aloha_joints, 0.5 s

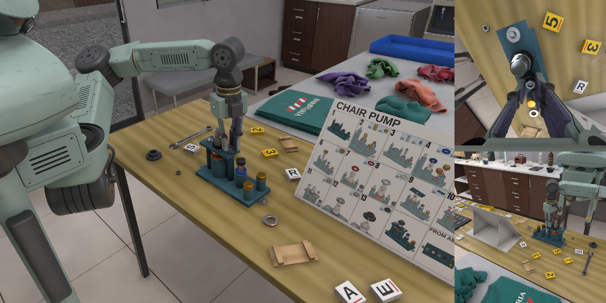R joints -59 109 71 118 64 96 -136, 613 -36 138, 0 0 -100, 95 -31 0, 16. Torso joints 580. Base. Camera 83 -575 598, 58 61 -54, 71 -70 -2
[-1.030, 1.905, 1.239, 2.066, 1.121, 1.683, -2.373, 0.14, 0.580, 0.000, 0.000, 0.000]

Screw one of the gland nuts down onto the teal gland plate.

[-1.001, 1.833, 1.201, 2.065, 1.158, 1.754, -1.275, 0.11, 0.579, 0.000, 0.000, 0.000]
